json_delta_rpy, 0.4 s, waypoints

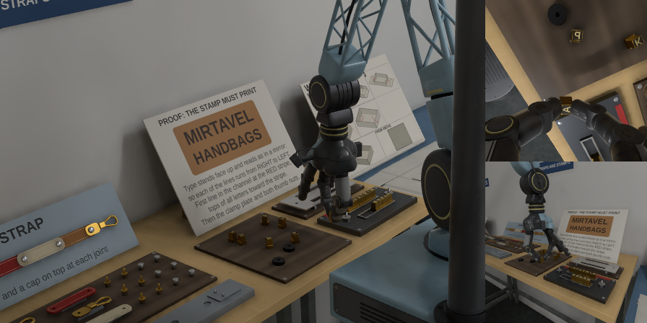R 506 -149 66, 5 -1 -100, 92 -39 5, 6, tips 0 -16 175, 30 103 173, 0 14 177, -30 107 171. Base. Camera -606 1072 809, 71 -61 -35, -67 -74 -6

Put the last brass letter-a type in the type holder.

{"arm": {"position": {"x": 2.8, "y": -49.3, "z": -2.2}, "rotation": {"roll": -0.6, "pitch": 0.2, "yaw": -51.2}, "grip": 0.00, "thumb": {"thumb_x": 0.0, "thumb_y": 10.6, "thumb_z": -4.1}, "index": {"index_x": 0.0, "index_y": -2.3, "index_z": 1.3}, "middle": {"middle_x": 0.0, "middle_y": -16.4, "middle_z": -6.9}, "ring": {"ring_x": 0.0, "ring_y": 0.3, "ring_z": 0.1}}, "base": {"forward": -0.1, "left": 0.0, "turn_left": 0.0}}
